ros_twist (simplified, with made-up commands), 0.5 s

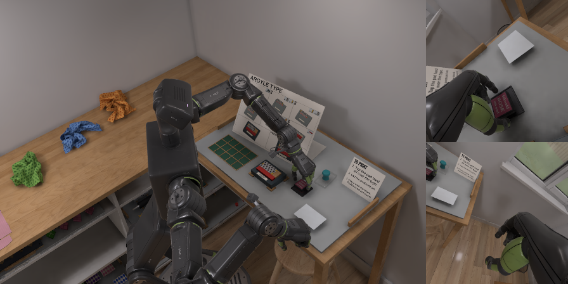R 338 -405 312, 0 0 -100, 97 25 0, 26, tips 15 18 124, 15 75 126, 7 43 74, -10 40 66, -21 39 59. L 511 43 46, -1 0 -100, -51 86 1, 37, tips 15 -11 125, 15 -82 126, 7 -43 75, -10 -40 67, -22 -39 60. Base. Camera 107 -1128 1438, 4 74 -67, 98 -15 -11

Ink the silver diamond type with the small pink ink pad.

right_twist: {linear: {x: 0.000, y: 0.000, z: 0.000}, angular: {x: 0.00, y: 0.00, z: 0.00}}
right_gripper: {position: 0.026}
right_thumb: {thumb_x: 0.000, thumb_y: 0.000, thumb_z: 0.000}
right_index: {index_x: 0.000, index_y: 0.000, index_z: 0.000}
right_middle: {middle_x: 0.000, middle_y: 0.000, middle_z: 0.000}
right_ring: {ring_x: 0.000, ring_y: 0.000, ring_z: 0.000}
right_little: {little_x: 0.000, little_y: 0.000, little_z: 0.000}
left_twist: {linear: {x: 0.001, y: 0.000, z: -0.008}, angular: {x: 0.00, y: 0.00, z: 0.00}}
left_gripper: {position: 0.030}
left_thumb: {thumb_x: 0.000, thumb_y: -0.010, thumb_z: 0.000}
left_index: {index_x: 0.000, index_y: 0.009, index_z: 0.000}
left_middle: {middle_x: 0.000, middle_y: 0.000, middle_z: 0.000}
left_ring: {ring_x: 0.000, ring_y: 0.000, ring_z: 0.000}
left_little: {little_x: 0.000, little_y: 0.000, little_z: 0.000}
cmd_vel: {linear: {x: 0.000, y: 0.000}, angular: {z: 0.000}}
